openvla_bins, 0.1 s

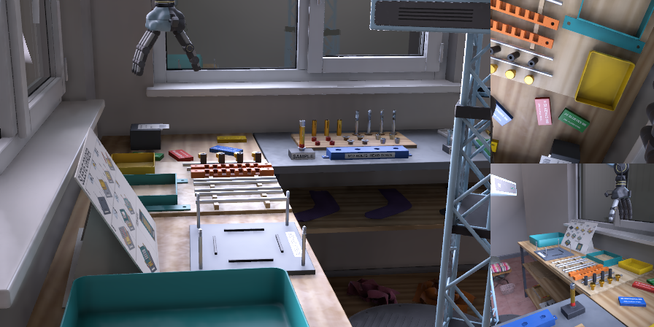R -237 -295 2008, 0 96 28, -93 10 -34, 152, tips 0 -92 176, 30 90 178, 0 90 178, -30 90 178. Base. Camera 627, 0 -96 -28

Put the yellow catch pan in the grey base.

113 123 126 128 141 132 255 128 128 128 128 128 128 128 128 128 128 128 128 128 128 128
